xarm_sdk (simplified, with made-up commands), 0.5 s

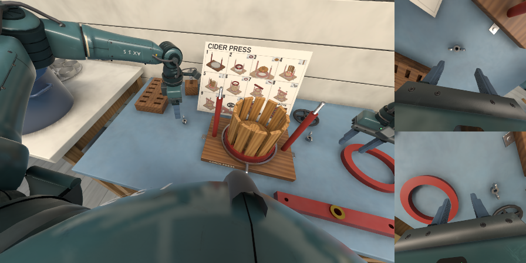R 511 -438 799, -1 1 -100, 39 92 1, 48. L 514 206 823, -1 -1 -100, -93 -36 1, 72. Base. Head 14 51. Camera 103 19 1220, 61 16 -77, 25 -97 0
right.set_servo_cartesian([511.0, -438.0, 799.4, 179.6, -0.6, 157.3])
right.set_gripper_position(373)
left.set_servo_cartesian([513.5, 206.2, 822.9, 179.4, -0.1, -69.0])
left.set_gripper_position(557)
base.move(0.0, 0.0, 0.0)
head.move(14.2, 50.7)

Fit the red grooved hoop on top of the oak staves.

right.set_servo_cartesian([533.2, -473.5, 784.3, 179.8, -0.1, 149.3])
left.set_servo_cartesian([535.7, 191.6, 782.9, 180.0, -0.6, -58.8])
base.move(-0.1, 0.1, 0.0)
